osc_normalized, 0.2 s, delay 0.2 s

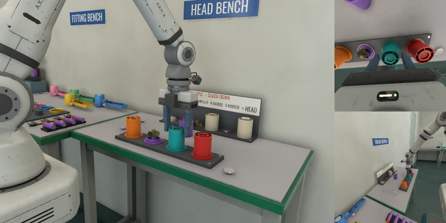R 479 -136 72, 0 0 -100, 0 -100 0, 62. Camera -137 -569 315, 77 59 -24, 61 -79 2

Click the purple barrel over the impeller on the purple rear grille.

[0.099, 0.044, 0.114, 0.000, 0.000, 0.000, -0.13]
